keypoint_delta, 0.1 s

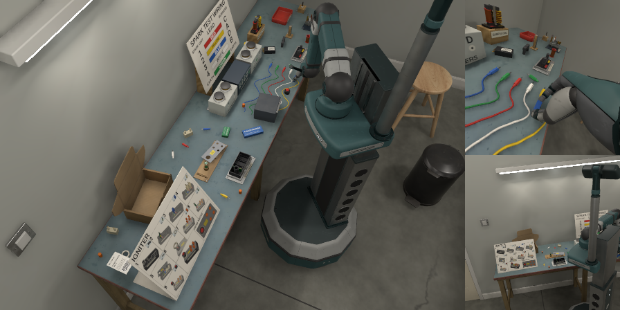R 337 1584 1619, -36 92 17, 43 0 90, 11, tips 15 29 125, 15 66 125, 7 44 68. Base. Camera 1614, 0 82 57, 100 0 0

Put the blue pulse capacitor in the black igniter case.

R500489499503500509494500490t500506498i500494499m500500499 B500500500
